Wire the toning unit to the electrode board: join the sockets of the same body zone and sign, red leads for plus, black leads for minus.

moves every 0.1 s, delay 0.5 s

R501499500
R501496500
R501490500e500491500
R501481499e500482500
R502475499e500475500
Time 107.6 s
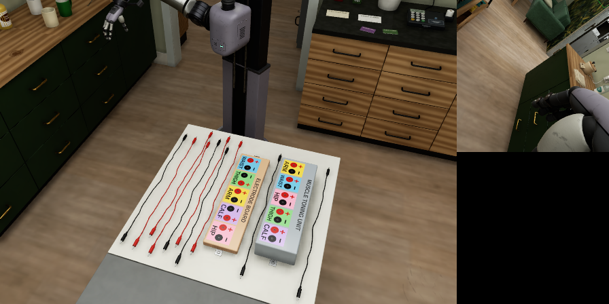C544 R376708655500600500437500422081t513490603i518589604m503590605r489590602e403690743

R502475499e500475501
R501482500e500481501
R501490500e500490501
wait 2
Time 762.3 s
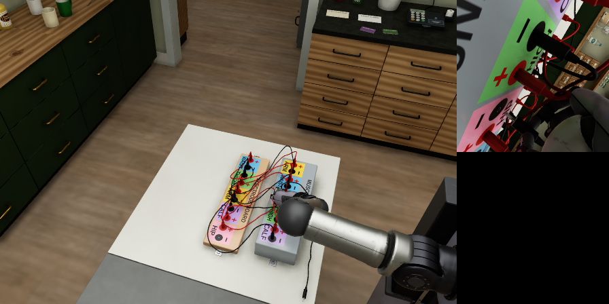C544 R546767478506544590401512501000t515530590i515547592m505538553r492536547e539691394

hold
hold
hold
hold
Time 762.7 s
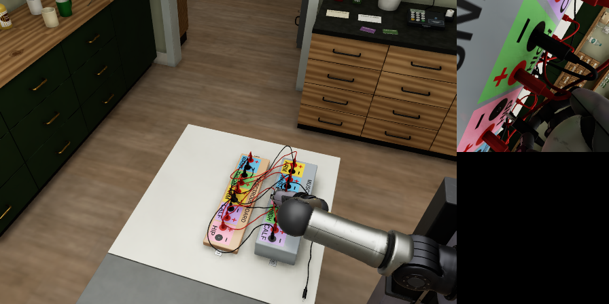C544 R546767478506544590401512501000t515530590i515547592m505538553r492536547e539691394

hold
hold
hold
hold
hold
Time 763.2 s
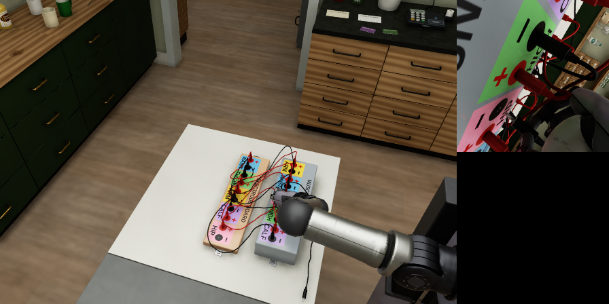C544 R546767478506544590401512501000t515530590i515547592m505538553r492536547e539691394

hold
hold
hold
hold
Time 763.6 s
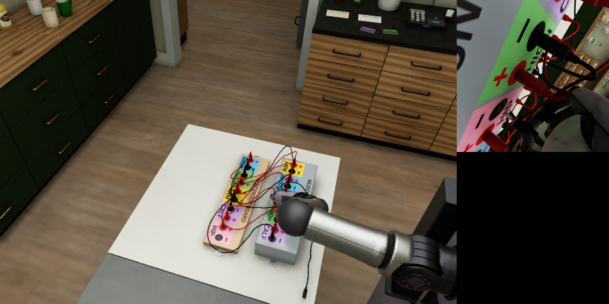C544 R546767478506544590401512501000t515530590i515547592m505538553r492536547e539691394

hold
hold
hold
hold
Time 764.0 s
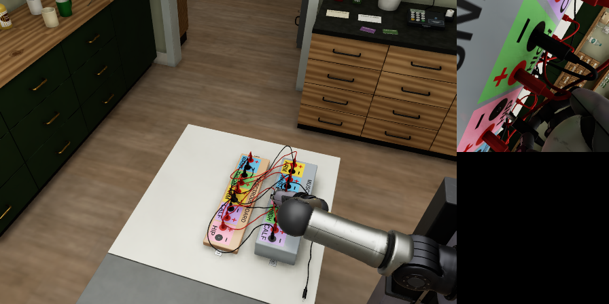C544 R546767478506544590401512501000t515530590i515547592m505538553r492536547e539691394

R501500499500500499500
R501501499500500497500
R500503499500499495500
R500504498
R501505498
hold
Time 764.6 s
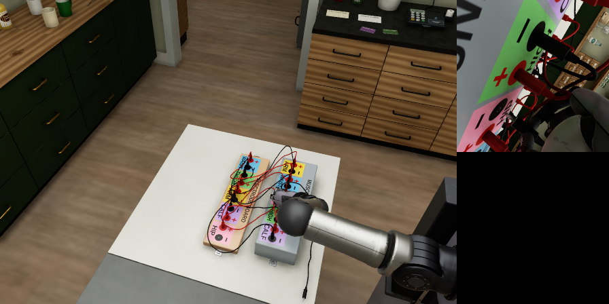C544 R546767478506544590401512501000t515530590i515547592m505538553r492536547e539691394

R501503499
hold
hold
hold
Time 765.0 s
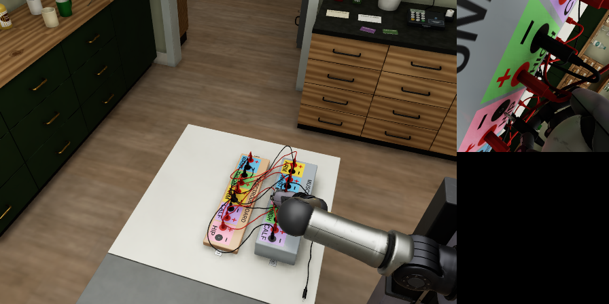C544 R546767478507544589401516500000t515530590i515547592m505538553r492536547e539691394

hold
hold
hold
R501501500
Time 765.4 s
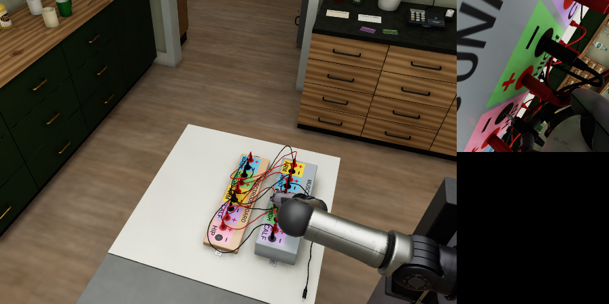C544 R546769477507544589401516500000t514530590i516547592m505538553r492536547e539691394

R501502500
R502502499499500503500
R502501498498501505500
R503501497496501507500
R504500496495501508500
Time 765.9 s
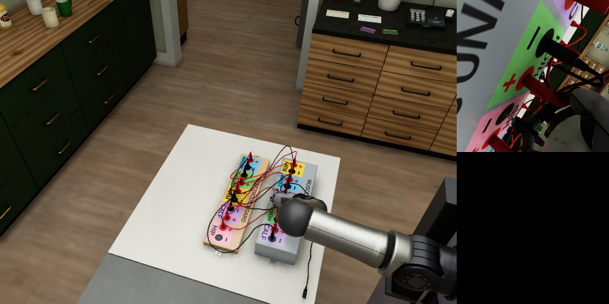C544 R546769477507544589401517500000t514530590i516547592m505538553r492536547e539691394

R505500495495500510500
R505500494495500511500
R504500495496500508500
hold
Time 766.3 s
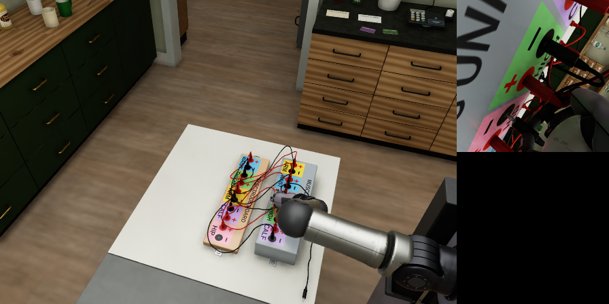C544 R546769477506545589401514500000t514530590i516547592m505538553r492536547e539692394

hold
hold
hold
R501502497499500504500
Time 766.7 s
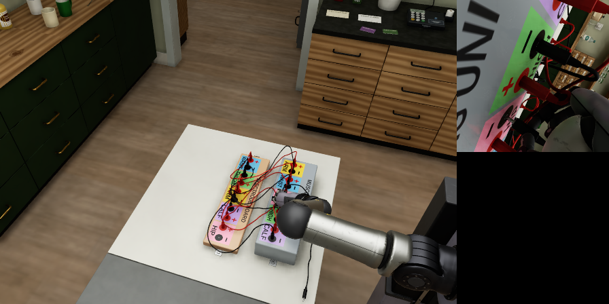C544 R547769477502551586400504500000t514530590i515547592m505538553r492536547e539695394

R502503497499500508500
R502505497500500510500
R502506496500500509500
R501507497500500507500
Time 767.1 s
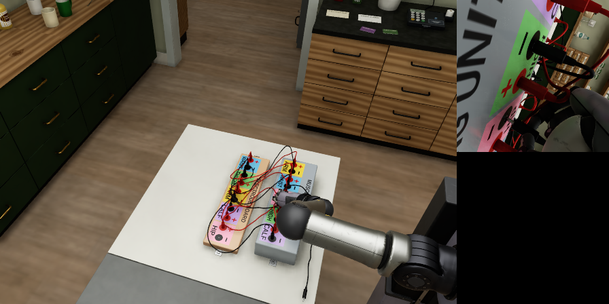C544 R547769476501552585400501500000t514530590i515547593m505538553r492536547e539696394

R501508497
R501509498
R502509499
R502509498
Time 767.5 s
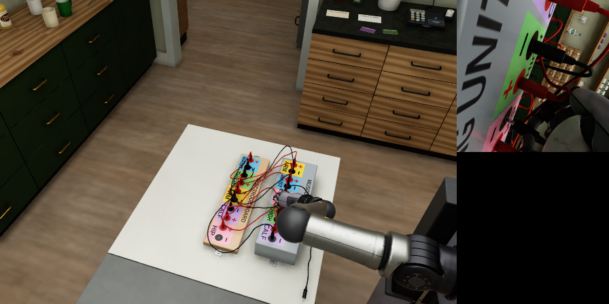C544 R548769476497552585400493501000t513530590i515547593m505538553r492536547e539699394

R502510497
R501510497
R500510497t507525482i507475478
R499510499
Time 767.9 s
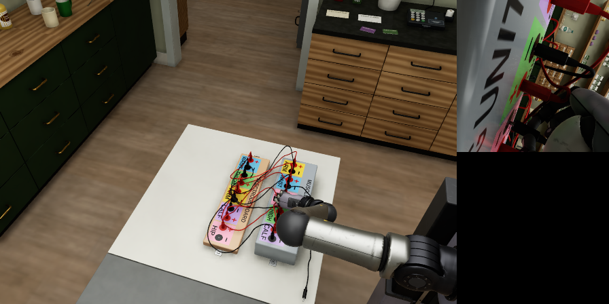C544 R548770476494552585401488501000t512530590i515548593m505538553r492536547e539702394

R500510500
hold
R502509499
hold
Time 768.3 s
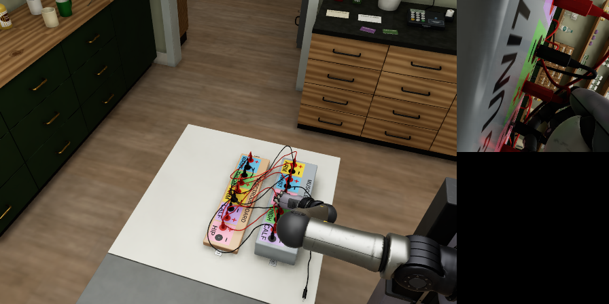C544 R548771476494551586401487501000t511530590i515548593m505538553r492536547e540703394

hold
R501503499
R501497500500500500500
R501496500t507518488i504481485m500499502r500500502
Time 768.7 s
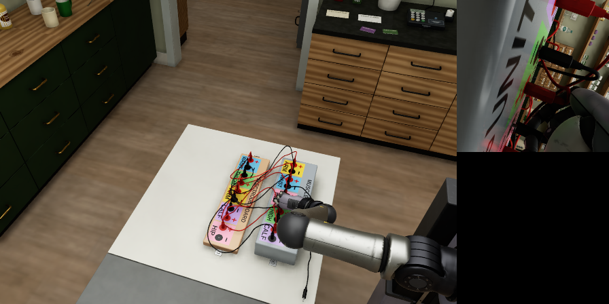C544 R547771476494552585401487500000t510531590i515548593m505538553r492536547e540704394

Rt505505497i501495495m500500505r500499504
Rt504495501i499506499m500498507r500499504
Rt504493501i499508499m500498505r500499505
Rt503493501i499508500m500499503r500499505
Rt501496500m500500502
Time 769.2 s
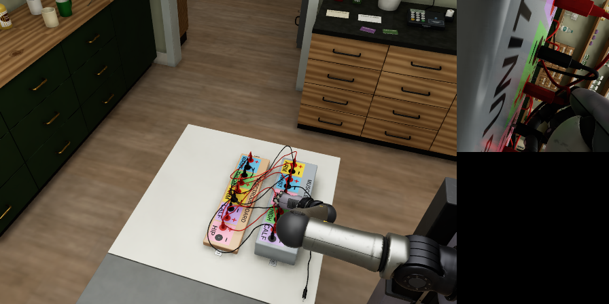C544 R547771476494552585401487501000t510530590i515548593m505538553r492536547e540703394

Rt500499500i500501501m500501502
R500499499i500499500m500501502
R500495498500500496500t499501500
R500491498500500492500
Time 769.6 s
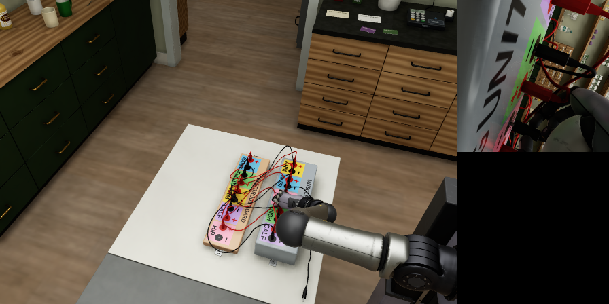C544 R548771476494552585401487501007t515525591i515554591m505535560r492534553e539703394

R500488498500500490500
R500488498499500490500
R500491498499500493500
R501494498
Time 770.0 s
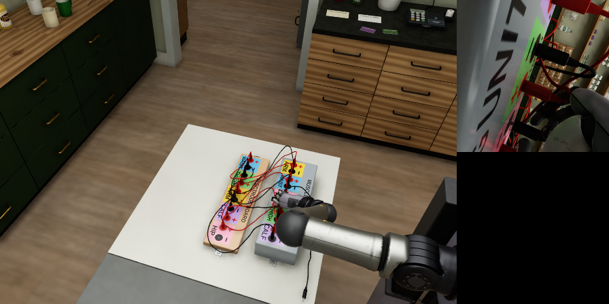C544 R547771476494552585401487501010t515523591i514556592m505536562r492534555e539703394

hold
hold
hold
R500499500
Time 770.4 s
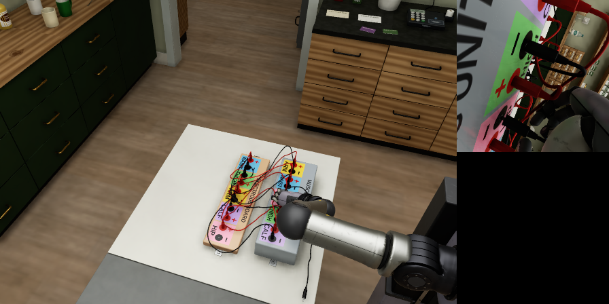C544 R547767476499553585400498501010t514524591i514556591m505536562r492534555e539695394

R499498502t500503500i500496500
Rt500504500i500495500
hold
Ri500495500
Rt500502500
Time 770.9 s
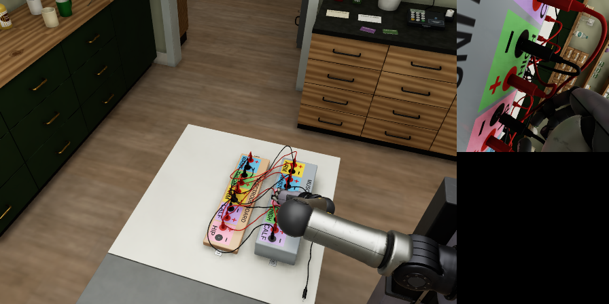C544 R548767475501553585400500501010t514524591i514556591m505536562r492534555e539692394

Ri500497500
Rt500500499i500498499
Rt501505497i502493497m500500498r500500499
Rt500501499i500498499m500501500r499500500
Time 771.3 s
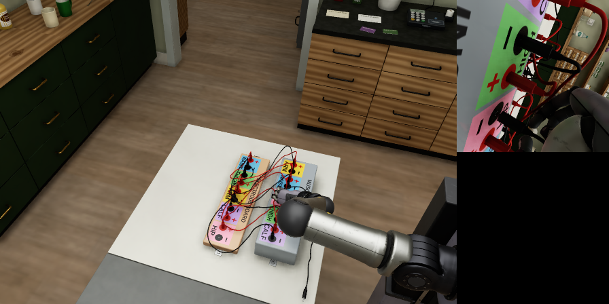C544 R547766476501553585400500501004t514527591i515551592m505536562r492534555e539693394

Rt501507497i501494497m500500499r500500499
Rt502512494i502490494m500500497r500500497
Rt502514493i503488492m500500497
Rt502512494i503489493m500500497
R501501498t501508496i502492496m500500497r500500498
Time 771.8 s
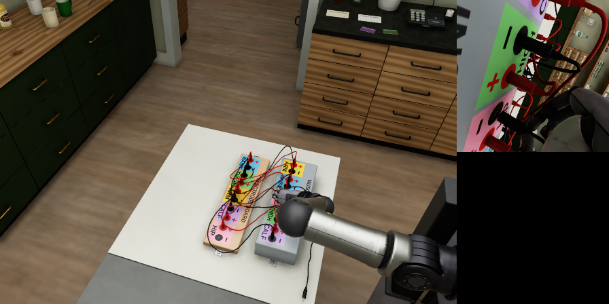C544 R547766476501553585400500501000t514529590i516547591m505536562r492534555e539693394

R501502497t501504499i501496499r500500498
R501504496t500502499i500497499m500500497r500500498
R502506495r500501498
R502506496
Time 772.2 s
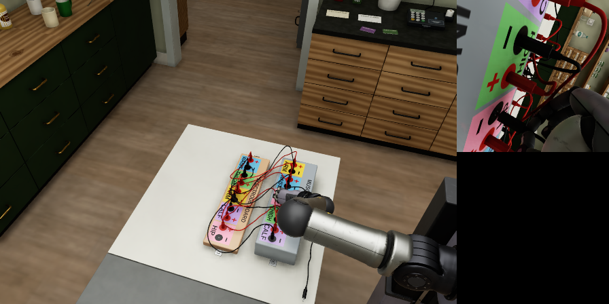C544 R547766476501553585400500501000t515531589i516545591m505537559r492534552e539693394

R501507497t501502500i500497499m500500501
R501509497r500500501
R501510498i500498499m500500502
R501511498t501501500m500500502r500500502
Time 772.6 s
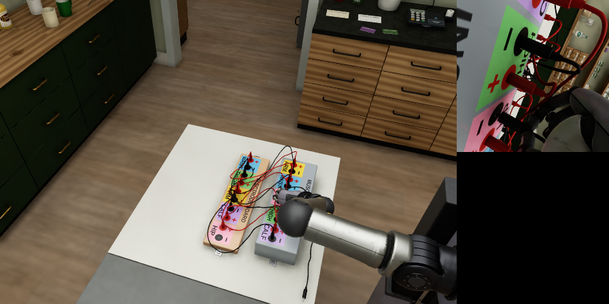C544 R547766476500553585400500501000t514531590i516546592m505537555r492534550e539693394

R501512498i500498500m500500502
R502513499499500499500t501503499i501496499
R502511500t501505498i501494498m500500499r500500499
R502511498m500500498r500500498
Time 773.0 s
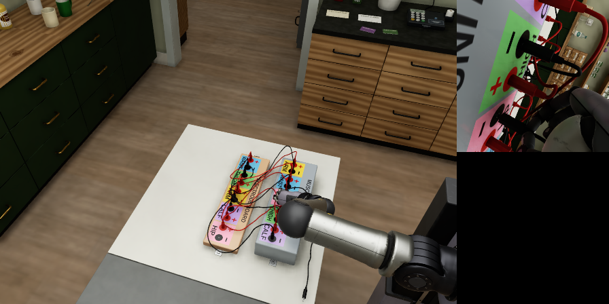C544 R547767475500552585400499501000t514531590i516546591m505537556r492535550e539693394

R502512497t501506498m500500497
R501512497t501505498r500501498
R500513497m500500498r500501498
R500513498m500501498
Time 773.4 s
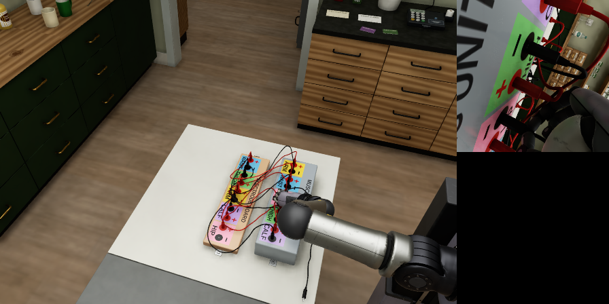C544 R547768476500552585400499500000t514531590i516546591m505537558r492535551e539695394

R500514499t501504498
hold
hold
Rt501506498i501493498
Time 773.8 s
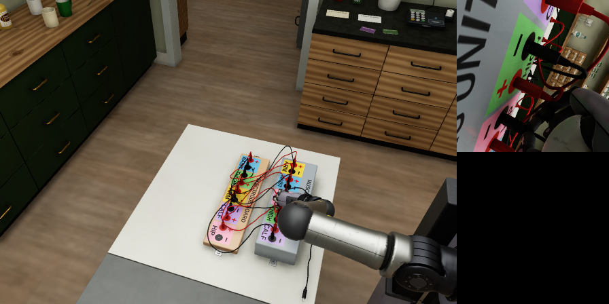C544 R547768476500552586400499500000t514532590i516546591m505537555r492535549e539695394

Rt502508497i502492497
Rt502508496i502491496
hold
Ri499492497
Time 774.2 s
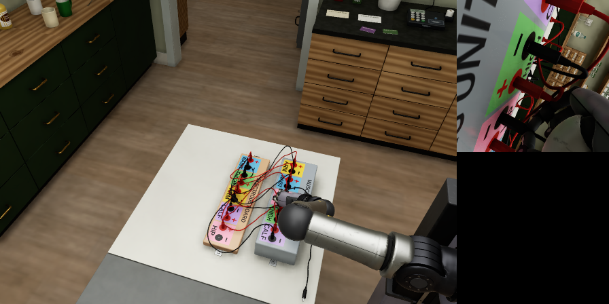C544 R547768476500552586400499500000t514531590i516546590m505538553r492536547e539696394

Rt501513494i498490496
Rt503517491i499489496
Ri501488495
Rt504515492i502489496
Rt504512494i502491497r500501499
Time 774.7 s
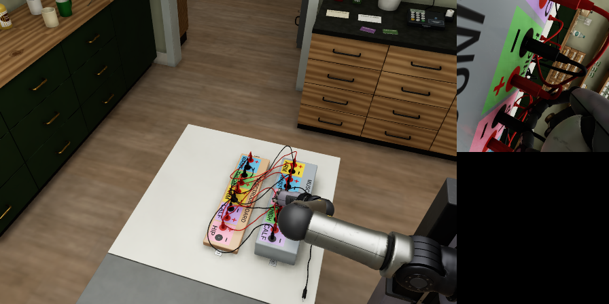C544 R547767476499551586400498500000t515530590i520545590m505538553r492536547e539695394

R502512497t504510495i501492498
R502506497500500499500t504506496i501496500m500500502r500499501
R502500497501500500500t503499499i499504502m500500505r500498505
R503500497t502494499i498509502m500499509
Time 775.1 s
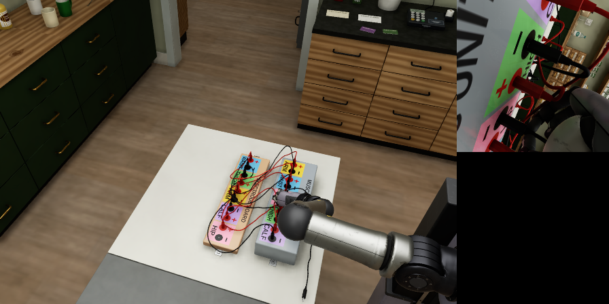C544 R547768476499552585400498500000t512531590i516544589m505538553r492536547e539696394

R502498496t501494500i498511502m500499507r500498506
R501492492t501494500i498510502r500499505
R501482487t500498501i499504501e499478495
R501469484t500499500i499500500m500500501e501463493
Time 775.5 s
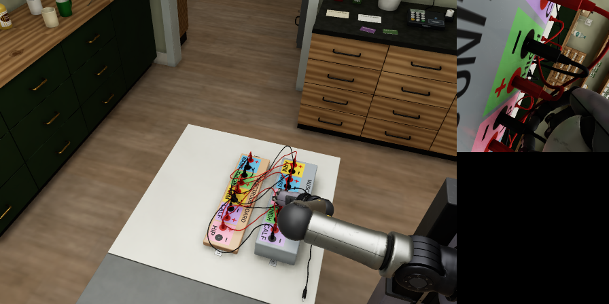C544 R547768476499552586400498500000t513530591i518545589m505538553r492536547e539695394

R501458483i500499500
R500451483
R500448485
R501453488
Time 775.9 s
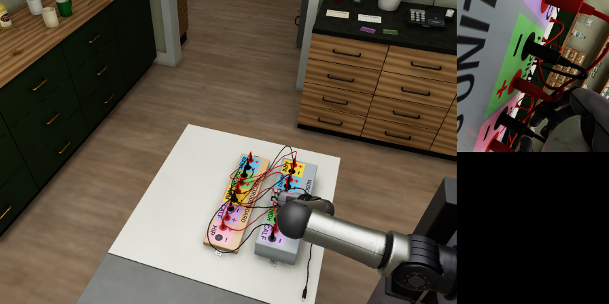C544 R547768475499552586400499500009t514524590i515555591m505536562r492533554e539694394

R501461491
R501475494
hold
R500495498
